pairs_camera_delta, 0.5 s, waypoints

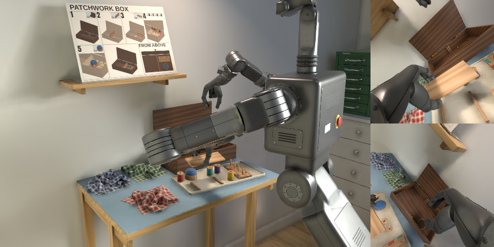R 122 -82 1481, 2 97 26, -83 -13 55, 34, tips 15 22 124, 24 71 125, 6 72 125, -10 40 66, -21 39 59. L 60 146 1355, -17 85 50, 51 51 -69, 51, tips 16 -13 124, 23 -79 125, 6 -79 125, -10 -42 56, -22 -41 51. Base. Camera 604, -2 -97 -26

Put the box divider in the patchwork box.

R: position x=-34 y=-12 z=-1 rotation rx=+0.1 ry=+0.0 rz=+0.2 grip=+1 thumb thumb_x=+0 thumb_y=+0 thumb_z=+0 index index_x=+0 index_y=+0 index_z=+1 middle middle_x=+0 middle_y=+0 middle_z=+0 ring ring_x=+0 ring_y=+0 ring_z=+0 little little_x=+0 little_y=+0 little_z=+0 | L: position x=-1 y=-46 z=+17 rotation rx=+13.3 ry=-6.2 rz=+7.2 grip=-15 thumb thumb_x=+0 thumb_y=-19 thumb_z=-3 index index_x=+0 index_y=+9 index_z=-1 middle middle_x=+0 middle_y=+9 middle_z=-2 ring ring_x=+0 ring_y=-1 ring_z=+0 little little_x=+0 little_y=-1 little_z=+0
